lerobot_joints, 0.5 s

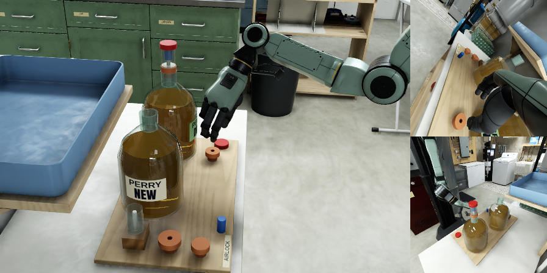R joints 25 18 86 36 -87 -86, 629 -123 133, 21 -11 -97, 50 87 1, 57, tips 20 18 149, 31 95 150, 8 94 150, -14 49 80. Torso joints 775. Base. Camera 649 986 780, 1 -85 -52, -100 -3 2
{"j1.pos": 25.0, "j2.pos": 18.2, "j3.pos": 85.6, "j4.pos": 36.2, "j5.pos": -87.0, "j6.pos": -86.3, "grip.pos": 50, "thumb_x.pos": 19.5, "thumb_y.pos": 18.1, "thumb_z.pos": 148.7, "index_x.pos": 30.6, "index_y.pos": 94.9, "index_z.pos": 149.7, "middle_x.pos": 8.2, "middle_y.pos": 94.4, "middle_z.pos": 149.8, "ring_x.pos": -13.6, "ring_y.pos": 48.6, "ring_z.pos": 79.8, "t1.pos": 775.1, "forward.pos": 0.0, "left.pos": 0.0, "turn_left.pos": 0.0}

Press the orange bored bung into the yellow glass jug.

{"j1.pos": 28.4, "j2.pos": 23.1, "j3.pos": 70.1, "j4.pos": 40.9, "j5.pos": -86.9, "j6.pos": -112.3, "grip.pos": 50, "thumb_x.pos": 19.6, "thumb_y.pos": 17.9, "thumb_z.pos": 148.7, "index_x.pos": 31.3, "index_y.pos": 95.0, "index_z.pos": 150.2, "middle_x.pos": 8.2, "middle_y.pos": 94.6, "middle_z.pos": 149.9, "ring_x.pos": -13.7, "ring_y.pos": 48.6, "ring_z.pos": 79.9, "t1.pos": 775.1, "forward.pos": 0.1, "left.pos": 0.0, "turn_left.pos": 0.0}
